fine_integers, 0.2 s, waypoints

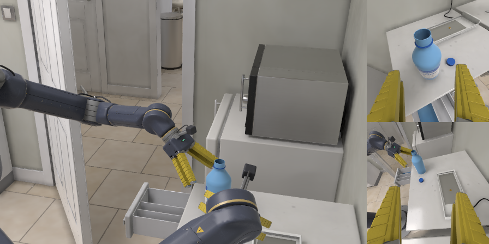R 676 -305 272, 27 76 -59, 82 -50 -28, 110. L 697 87 128, 56 -54 -63, -70 -71 -1, 110. Camera 419 -1069 885, 16 89 -43, 98 -17 1
67595,-30521,27221,-21177,-9916,-8298,11011,69716,8689,12809,23821,-9889,11489,11020

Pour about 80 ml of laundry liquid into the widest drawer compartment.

67599,-30505,27221,-21186,-9923,-8297,11020,65395,12898,17397,23863,-9934,11298,11020
